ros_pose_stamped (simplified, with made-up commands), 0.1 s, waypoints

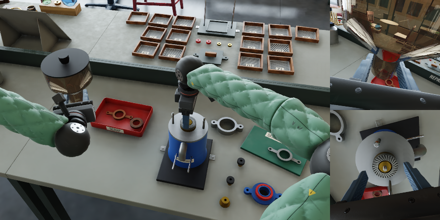R 814 -144 219, 0 0 -100, -100 -7 0, 74. L 669 180 371, 86 48 -16, 49 -87 0, 47. Base. Camera 103 -318 1016, 65 24 -72, 31 -95 -4
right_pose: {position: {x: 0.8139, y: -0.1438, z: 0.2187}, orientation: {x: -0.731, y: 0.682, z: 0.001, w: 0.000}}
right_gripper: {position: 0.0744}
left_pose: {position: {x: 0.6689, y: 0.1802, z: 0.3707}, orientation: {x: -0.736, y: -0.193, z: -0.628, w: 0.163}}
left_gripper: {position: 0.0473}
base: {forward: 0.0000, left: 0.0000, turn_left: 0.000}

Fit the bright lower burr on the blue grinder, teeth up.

right_pose: {position: {x: 0.8075, y: -0.1564, z: 0.2687}, orientation: {x: -0.731, y: 0.683, z: -0.001, w: 0.000}}
left_pose: {position: {x: 0.6685, y: 0.1804, z: 0.3708}, orientation: {x: -0.736, y: -0.193, z: -0.628, w: 0.163}}
left_gripper: {position: 0.0374}
base: {forward: 0.0000, left: 0.0001, turn_left: 0.000}
